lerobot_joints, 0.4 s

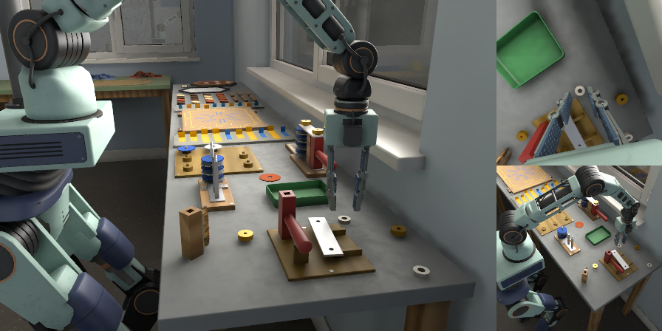R joints 24 53 17 85 -20 44 -75, 585 -128 43, 0 0 -100, 97 -26 0, 36. Torso joints 336. Base. Camera 268 -857 384, 15 93 -33, 99 -16 -1
{"j1.pos": 24.2, "j2.pos": 53.4, "j3.pos": 16.9, "j4.pos": 85.1, "j5.pos": -19.5, "j6.pos": 44.2, "j7.pos": -74.9, "grip.pos": 26, "t1.pos": 335.8, "forward.pos": 0.0, "left.pos": 0.0, "turn_left.pos": 0.0}

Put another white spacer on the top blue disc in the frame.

{"j1.pos": 23.9, "j2.pos": 56.1, "j3.pos": 16.2, "j4.pos": 84.2, "j5.pos": -20.1, "j6.pos": 42.2, "j7.pos": -74.7, "grip.pos": 26, "t1.pos": 335.9, "forward.pos": 0.0, "left.pos": 0.1, "turn_left.pos": 0.0}
